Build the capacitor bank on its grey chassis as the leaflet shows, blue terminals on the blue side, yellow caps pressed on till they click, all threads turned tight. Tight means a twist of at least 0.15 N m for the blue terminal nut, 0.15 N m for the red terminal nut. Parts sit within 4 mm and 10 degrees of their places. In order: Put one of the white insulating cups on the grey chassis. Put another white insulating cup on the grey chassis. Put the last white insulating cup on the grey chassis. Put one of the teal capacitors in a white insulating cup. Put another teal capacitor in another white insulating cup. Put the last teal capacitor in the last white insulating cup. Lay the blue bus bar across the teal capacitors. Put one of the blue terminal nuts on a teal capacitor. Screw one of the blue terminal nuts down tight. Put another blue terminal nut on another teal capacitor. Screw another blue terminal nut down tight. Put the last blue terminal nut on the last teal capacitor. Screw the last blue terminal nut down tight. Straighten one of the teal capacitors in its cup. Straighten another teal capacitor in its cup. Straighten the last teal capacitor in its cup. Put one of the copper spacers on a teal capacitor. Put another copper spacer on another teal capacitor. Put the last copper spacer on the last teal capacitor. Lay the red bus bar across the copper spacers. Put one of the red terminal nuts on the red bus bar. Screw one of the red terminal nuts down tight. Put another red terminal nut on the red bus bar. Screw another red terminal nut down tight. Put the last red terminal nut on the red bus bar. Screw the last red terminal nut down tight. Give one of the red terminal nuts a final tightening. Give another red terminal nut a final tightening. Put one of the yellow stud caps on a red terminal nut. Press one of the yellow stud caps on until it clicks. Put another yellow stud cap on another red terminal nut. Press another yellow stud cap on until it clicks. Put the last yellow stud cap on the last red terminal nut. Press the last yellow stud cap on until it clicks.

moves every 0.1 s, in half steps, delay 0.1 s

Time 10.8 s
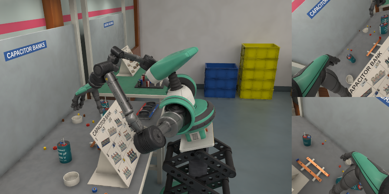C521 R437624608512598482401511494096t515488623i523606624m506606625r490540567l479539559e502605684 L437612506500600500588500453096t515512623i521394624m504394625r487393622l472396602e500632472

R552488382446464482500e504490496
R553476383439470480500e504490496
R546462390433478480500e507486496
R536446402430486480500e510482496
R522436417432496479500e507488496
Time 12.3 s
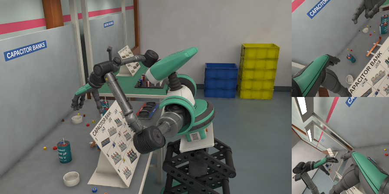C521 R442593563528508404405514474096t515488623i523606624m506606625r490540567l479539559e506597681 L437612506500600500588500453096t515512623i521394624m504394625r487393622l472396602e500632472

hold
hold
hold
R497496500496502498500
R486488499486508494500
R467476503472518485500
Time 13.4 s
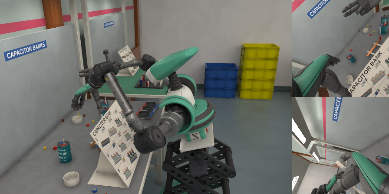C521 R429582567504465406405527486096t515488623i523606624m506606625r490540567l479539559e500605682 L437612506500600500588500453096t515512623i521394624m504394625r487393622l472396602e500632472

R480470532458508487500e487530504
R494486514482504495500
hold
hold
hold
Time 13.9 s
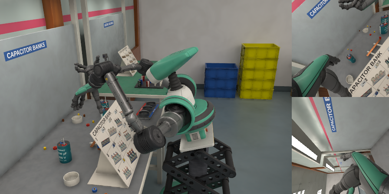C521 R424575574492439421407532484096t515488623i523606624m506606625r490540567l479539559e497611682 L437612506500600500588500453096t515512623i521394624m504394625r487393622l472396602e500632472

R500500500499500499500
R494500505494502497500
R481502518486508488500
R462510535473518476500
R444520557460530466500e506478492
R434538576454540461500e508474490
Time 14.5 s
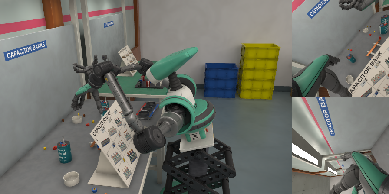C521 R418576579478430431410541487096t515488623i523606624m506606625r490540567l479539559e498610681 L437612506500600500588500453096t515512623i521394624m504394625r487393622l472396602e500632472

R435548592454546461500e508472488
R446554595458548466500e506476489
R462552586466542472500e505482490
R479536560478530482500e503486492
R490520531489516491500
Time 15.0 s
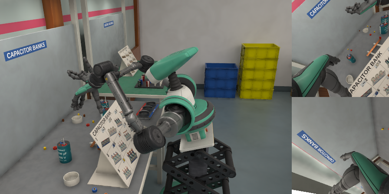C521 R402588602439426473423564500096t515488623i523606624m506606625r490540567l479539559e499605680 L437612506500600500588500453096t515512623i521394624m504394625r487393622l472396602e500632472

R498502510
R501500501499502499500
hold
R500498500
R496498504496500498500
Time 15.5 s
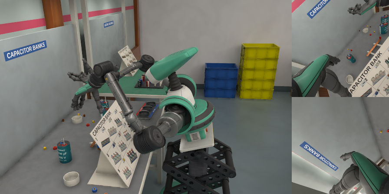C521 R402589604436427478425566502096t515488623i523606624m506606625r490540567l479539559e499605679 L437612506500600500588500453096t515512623i521394624m504394625r487393622l472396602e500632472

R485502516485502495500
R467508535467506487500e492510497
R449518560443510479500e487516495
R433532581421516472500e479526489
R423556600400522467500e475534488
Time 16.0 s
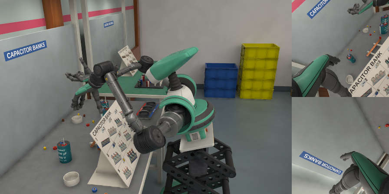C521 R395591612429430496430571489096t515488623i523606624m506606625r490540567l479539559e498606678 L437612506500600500588500453096t515512623i521394624m504394625r487393622l472396602e500632472

R420580611381528465500e472542487
R427606616366534466500e471548486
R438636611356544467500e472554485
R453654597350552466500e474556483
R470664579350560466500e474558480
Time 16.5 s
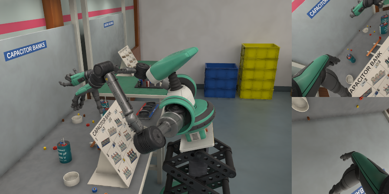C521 R376617641425492565440549437096t515488623i523606624m506606625r490540567l479539559e491618675 L437612506500600500588500453096t515512623i521394624m504394625r487393622l472396602e500632472

R488668557357566468500e480558484
R501662540367570467500e482556484
R506642524380570469500e488550484
R509620513396564473500e491544484
R513598505418556475500e494536487
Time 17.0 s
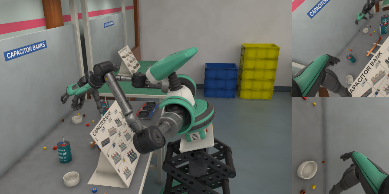C521 R374662654477587543410497457096t515488623i523606624m506606625r490540567l479539559e486632670 L437612506500600500588500453096t515512623i521394624m504394625r487393622l472396602e500632473

R513572502439544480500e495528491
R508548500461530487500
R503520500480514493500
hold
R503498500500500500500
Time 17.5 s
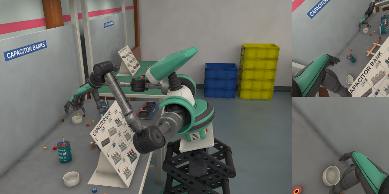C521 R378679653500600500400500492096t515488623i523606624m506606625r490540567l479539559e485639668 L436612506500600500588500453096t515512623i521394624m504394625r487393622l472396602e500632472

hold
hold
Rt500505501i500492501m500495500
hold
Rt500504501i500494500m500495500
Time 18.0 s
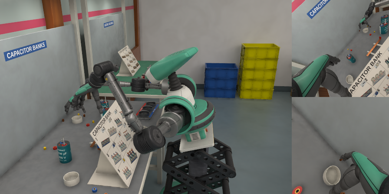C521 R378679653500600500400500492096t515489623i523603625m506605625r490540567l479539559e485639668 L437612506500600500588500453096t515512623i521394624m504394625r487393622l472396602e500632472

Rt500505500m500495500
Rt500506501i500498500m500498500r500500499
Rt500516502i500493502m500494501r500500497l500500498
R501502501t499500500i501501500m500498500r500500499l500500501
R503514503t500496499r500500501l500500501
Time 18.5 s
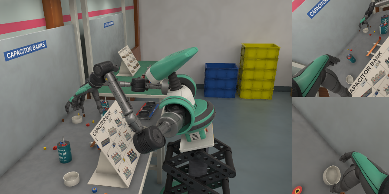C521 R378679653500600500400500492076t515503626i523593626m506596626r490540565l479539558e485639668 L437612506500600500588500453096t515512623i521394624m504394625r487393622l472396602e500632472

R505528506i500504499
R505536506
R503538503
R503534500
R501530499
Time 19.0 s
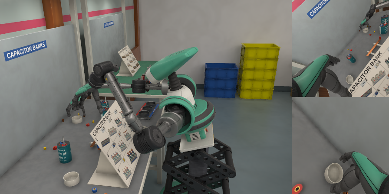C521 R379687654500600500400500492085t515497624i523597625m506597625r490540566l479539560e486643671 L437612506500600500588500453096t515512623i521394624m504394625r487393622l472396602e500632472

R501516501
hold
R500498500
Rt500503500i500497500m501497500
Rt500509500i500491500m501492500
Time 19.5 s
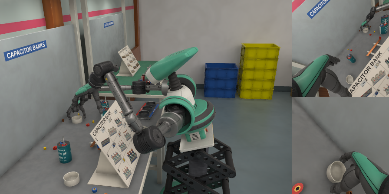C521 R379690654500600500400500492085t515497624i523597625m506597625r490540566l479539560e486644671 L437612506500600500588500453096t515512623i521394624m504394625r487393622l472396602e500632472

Rt500512500i500487500m500488500
Rt500512500i500488500m500488500
Rt500506500i500499500m500493500
Rt500508500i500498500m500499499r500500499l500500499
Rt501517499i499493500m500495499r500500497l500500497
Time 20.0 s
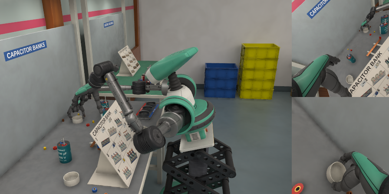C521 R379690654500600500400500492064t515506624i524586625m506585626r490540566l479539560e486644671 L437612506500600500588500453096t515512623i521394624m504394625r487393622l472396602e500632472

Rt501524498i499488500m500491498
Rt501522498m500490499r500500497l501501497
Rt501524497i499485499m500487498r500500497
Rr500500497l501501498
Ri499486499r500500497l500500498
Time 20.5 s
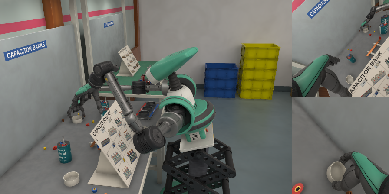C521 R379690654500600500400500492062t515509624i524586626m506586625r490540562l479540556e486644671 L437612506500600500588500453096t515512623i521394624m504394625r487393622l472396602e500632472

hold
Rt502524497r500501497l500500498
hold
R500494500
R500472500r499501499l500501498
R503442500500498500500
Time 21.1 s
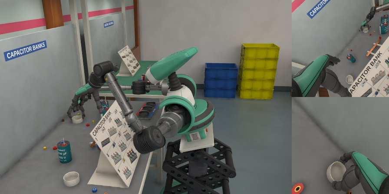C521 R379689654500600500400500492062t515509624i524585625m507585625r490541557l479540552e486643671 L437612506500600500588500453096t515512623i521394624m504394625r487393622l472396602e500632472

R510410502501490501500
R518392502501480501500r500501499
R535388503500472500500e518454532
R555396507499470499500
R576408509500468500500
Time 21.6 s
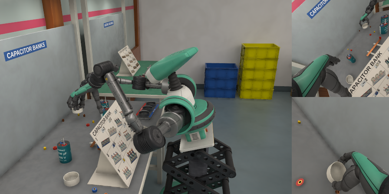C521 R383666655499600500403500477062t515509624i524585625m507585625r490542556l478541551e489634677 L437612506500600500588500453096t515512623i521394624m504394625r487393622l472396602e500632472

R590422510500468500500
R603438512500466500500
R610452513500464497500e559500573
R615466514500462497500e565504571
R618474511500462497500
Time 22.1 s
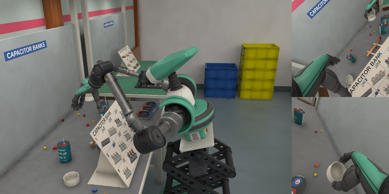C521 R407649658499600501414499450061t515509624i524585625m507585625r490542556l478541551e503633697 L437612506500600500588500453096t515512623i521394624m504394625r487393622l472396602e500632472

R620484512499462499500
R620490512499462499500
R621498514500460497500
R623502513500460497500e576512542
R621510511499460496500e580510538
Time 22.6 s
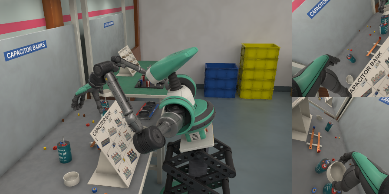C521 R434646661498600501432499426061t515509624i524585625m507585625r490542556l478541551e517637709 L437612506500600500588500453096t515512623i521394624m504394625r487393622l472396602e500632473

R620514512499462496500e585508534
R620522512500462497500t503524497i498486499r500501500
R617530512500464497500
R614538512500464497500
R611546512500466497500
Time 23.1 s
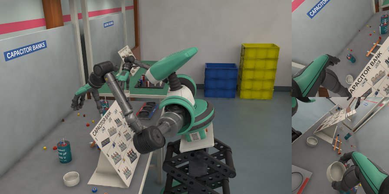C521 R467650666499600501463500407062t516508625i524585625m506585625r490543556l478541551e545639719 L437612506500600500588500453096t515512623i521394624m504394625r487393622l472396602e500632473

R604560510500466497500
R593574510499468499500
R573590506497470497500
R552596504500474497500
R530586503500482497500
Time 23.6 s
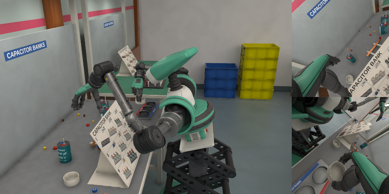C521 R489666668499600500488500401062t517508625i524585625m506585625r490543556l478541551e565636718 L437612506500600500588500453096t515512623i521394624m504394625r487393622l472396602e500632473

R513564502499488499500t500524497
R503534500
R500512500
hold
hold
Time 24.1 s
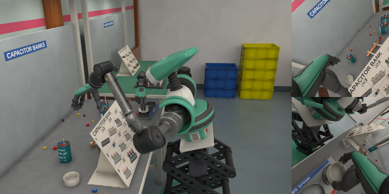C521 R493679669500600499498499400061t516508625i524585625m506585625r490543556l478541551e569635718 L437612506500600500588500453096t515512623i521394624m504394625r487393622l472396602e500632473

hold
R501502501501500499500
R501502501500500497500
R501504501
R501504501497500497500
R501504501
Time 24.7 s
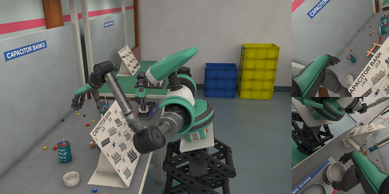C521 R493680669501600499498499400061t516508625i524585625m506585625r490543556l478541551e568635718 L437612506500600500588500453096t515512623i521394624m504394625r487393622l472396602e500632473

R501504501500500497500
R500508500
R500510500500498500500
R500508500500488500500
R500504500500476500500
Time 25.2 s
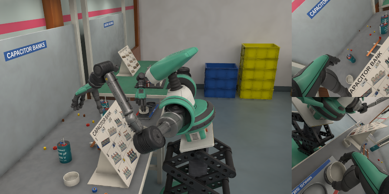C521 R493682669503600499499499400061t516508625i524585625m506585625r490543556l478541551e568636718 L437612506500600500588500453096t515512623i521394624m504394625r487393622l472396602e500632473

R499504499500470500500
R499504499500468500500
R501504499500468500500
R501504499500468500500
R500504500500468500500
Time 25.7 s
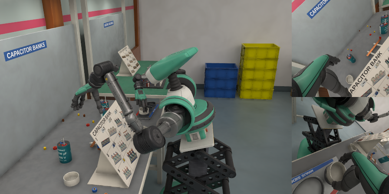C521 R493683669503600499526499403061t516508625i524585625m506585625r490543556l478541551e560640719 L437612506500600500588500453096t515512623i521394624m504394625r487393622l472396602e500632473

R500504500501470499500
R501506501501482499500
R503508500
R503510500t500524497
R500512500
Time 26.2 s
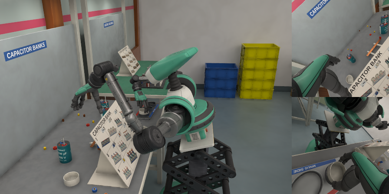C521 R493685669504600500541499409061t515508625i524585625m506585625r490543556l478541551e555643719 L437612506500600500588500453096t515512623i521394624m504394625r487393622l472396602e500632472

R500510500
R500508500
R500504500
R500502500
hold
hold
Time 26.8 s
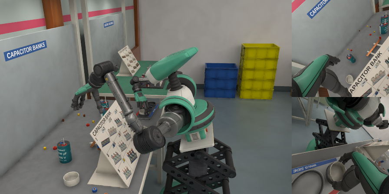C521 R493687669504600500541499409064t514507625i524586625m506586625r490543556l478541551e555643719 L437612506500600500588500453096t515512623i521394624m504394625r487393622l472396602e500632473

Rt501512500i499493500m500494500
Rt499500500i500499500m500499500
Rt500499500i500501500m500501500
Rt500499500i500502500m500502500
Rt500499500i500502500m500502500
Rt500498500i500503500m500503500
Rt500494500i500506500m500506500r500498503l500500502
Rr500497504l500499503
Rt501496500r500498507l501498506
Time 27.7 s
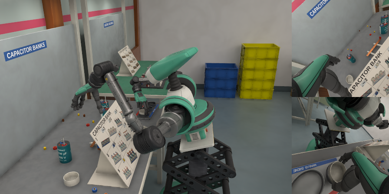C521 R493687669504600500541499409075t514502625i524592626m506592625r490542558l478541552e555643719 L437612506500600500588500453096t515512623i521394624m504394625r487393622l472396602e500632473

Rl500499504
Rr500500504l500500503
R500498500r500500502l500500502
Rr500500502
Rl500500501
Rl500500501
